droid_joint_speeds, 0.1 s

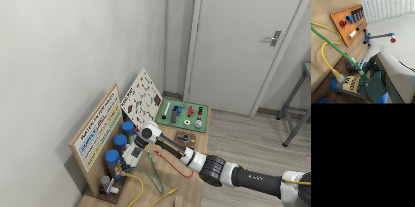R joints 52 19 60 56 -86 -107, 667 -292 159, 57 2 -82, -4 100 0, 3, tips 18 34 106, 18 58 108, 7 45 63, -10 43 56, -22 42 51. Torso joints 341. Base. Camera 391 144 1001, 20 -72 -67, -96 -27 -1

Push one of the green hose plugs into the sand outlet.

[0.03, -0.01, -0.04, -0.01, 0.01, -0.01, 1.00, 0.010, 0.026, -0.019, 0.007, -0.021, -0.019, 0.000, 0.000, 0.000, 0.000, 0.000, 0.000, 0.000, 0.000, 0.000, 0.000, 0.000, 0.000, 0.00]
